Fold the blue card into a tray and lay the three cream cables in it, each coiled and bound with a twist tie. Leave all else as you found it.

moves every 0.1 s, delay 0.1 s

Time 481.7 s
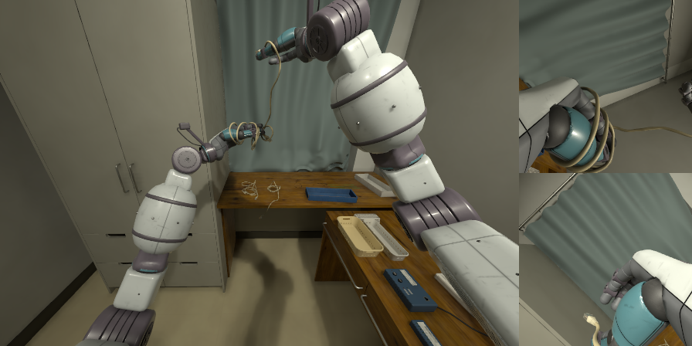C522 R507468408420516558556484581044t521526653i530590655m506590655e594560328 L498523400597475494494502400000t514452654i530442653m506439654e419625306 E500523

R536524499494484497500
R534527500494485497500e532515482
R530532501495487497500
R527536502496489497500
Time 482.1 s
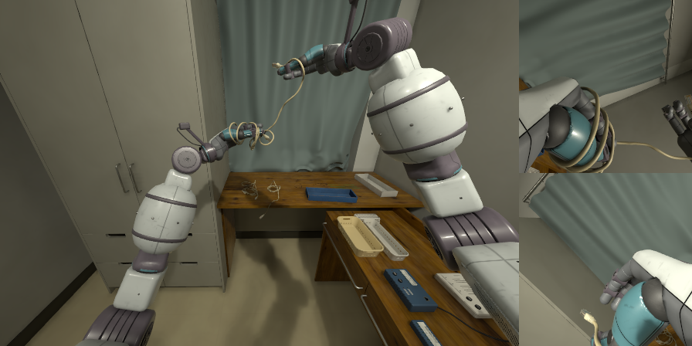C522 R523480406410525535533489594044t521526653i530590655m506590655e608567321 L498523400597475494494502400000t514452654i530442653m506439654e419625305 E500523

R523540503497491498500
R520543504497493499500
R516548505498495499500
R514551505499497499500
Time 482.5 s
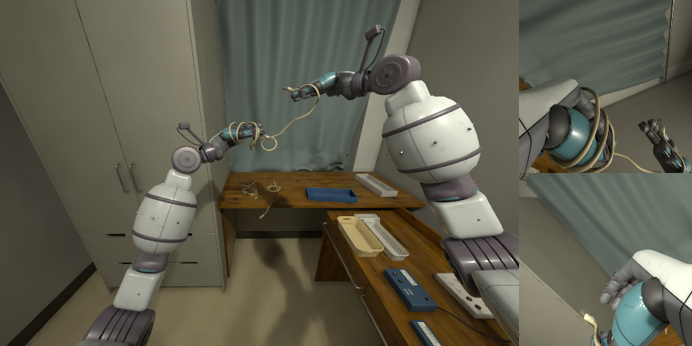C522 R531495406407528524522493597044t521526653i530590655m506590655e616577314 L498523400597475494494502400000t514452654i530442653m506439654e419625306 E500523

R512555505
R510555506
R509557506e510532477
R509557506
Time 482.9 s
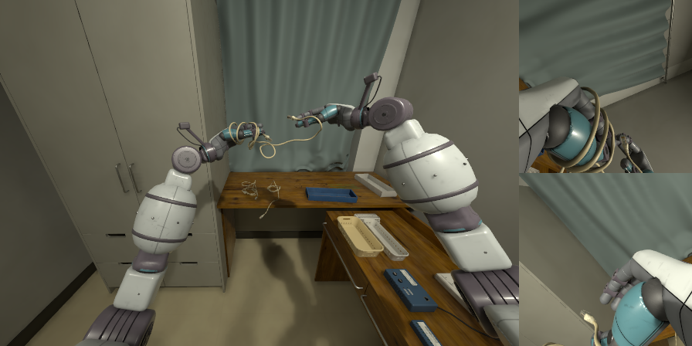C522 R537520409407529521520493598044t521526653i530590655m506590655e621591305 L498523400597475494494502400000t514452654i530442653m506439654e419625306 E500523

R508545505
R503522503
R500504500
hold
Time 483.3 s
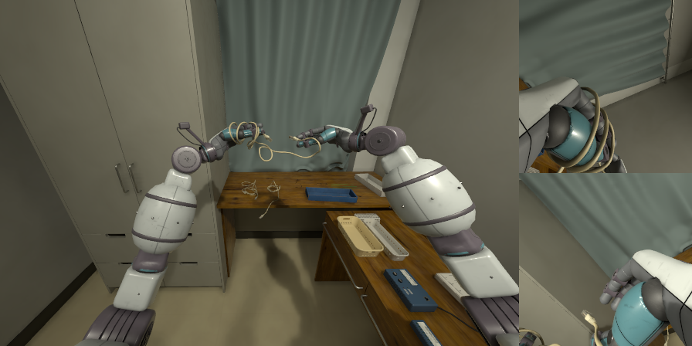C522 R539535410407529521520493598044t521526653i530590655m506590655e623601298 L498523400597475494494502400000t514452654i530442653m506439654e419625305 E500523

R500501500499500500500
hold
hold
hold
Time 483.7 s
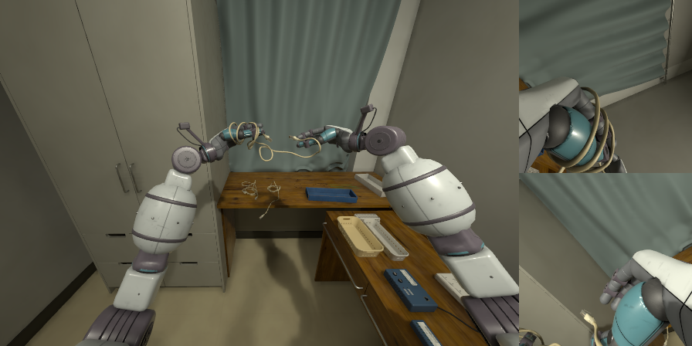C522 R539535410407529521520494598044t521526653i530590655m506590655e623601298 L498523400597475494494502400000t514452654i530442653m506439654e419625306 E500523

hold
hold
R493513499499495502500 L499496501500500498500
R488527499498489504500 L498493502499501495500
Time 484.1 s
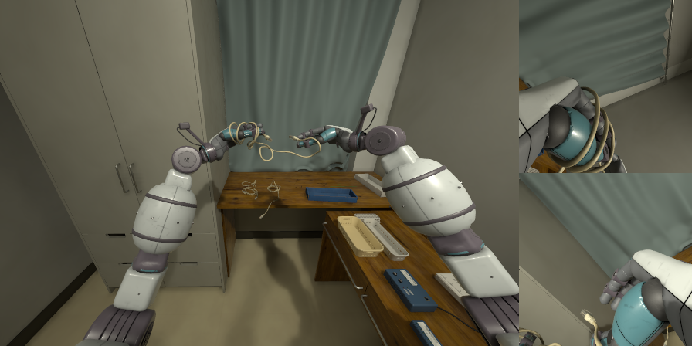C522 R539535410406529520519494598044t521526653i530590655m506590655e623601298 L498523400597475494494502400000t514452654i530442653m506439654e419625306 E500523

R485535500498486505500 L498493504498501494500
R486533500498487504500 L497493505499501494500
R483532499498488504500 L497491503499501495500t510472490i499513494m500507496e502498502
R482531498498488504500 L497491502499501495500t509479493i499508496m500505497e496496502
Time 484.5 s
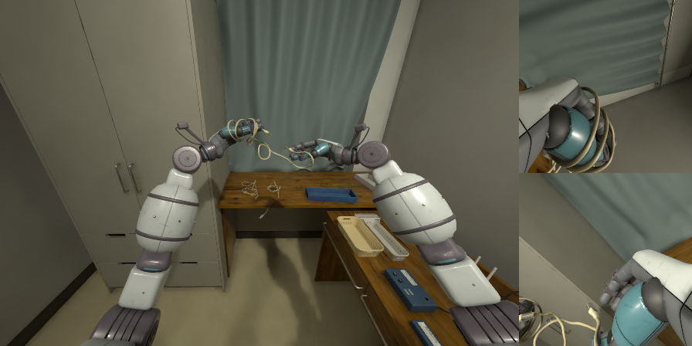C522 R533548409403524502501498600044t521526653i530590655m506590655e619608297 L497519401594467493493501400000t514452654i530442653m506439654e422626306 E500523

R480528498498489504500 L497490502499501495500t509481495i500507498m500504498e492494503
R478526499498491503500 L497491503499501496500e492494503
R475525500499494502500 L496491504499500497500e496494504
R473521500499495501500 L496489504500500498500e499494504
